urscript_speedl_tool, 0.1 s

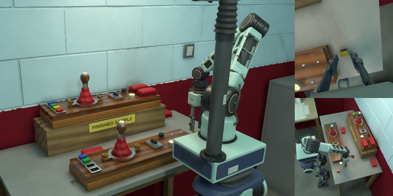R 269 675 1581, 0 100 0, 81 0 59, 45. Base. Camera 751, 1 32 95, 100 -3 0

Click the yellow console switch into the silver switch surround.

speedl(in_tool([0.003, 0.006, 0.055, 0.00, 0.00, 0.00]), a=5)
rq_move(171)
set_base([0.000, 0.000, 0.00])
